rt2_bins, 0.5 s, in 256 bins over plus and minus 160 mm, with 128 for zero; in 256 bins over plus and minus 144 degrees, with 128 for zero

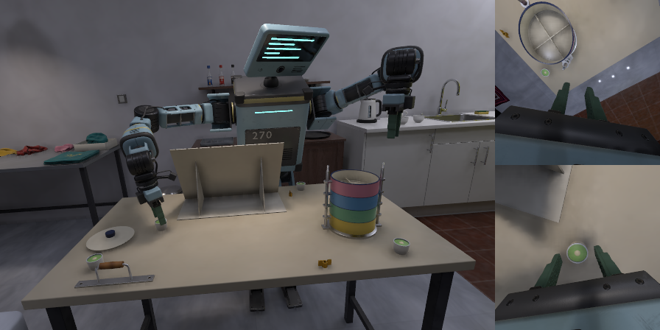R 490 -466 867, -7 13 -99, 86 50 0, 62. L 554 311 1127, 1 0 -100, -68 73 -1, 30. Base. Camera 1328 -186 1287, -96 5 -29, 6 100 -5

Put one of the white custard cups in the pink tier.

0 128 128 114 128 128 128 112 128 128 128 128 128 128 186 128 128 128
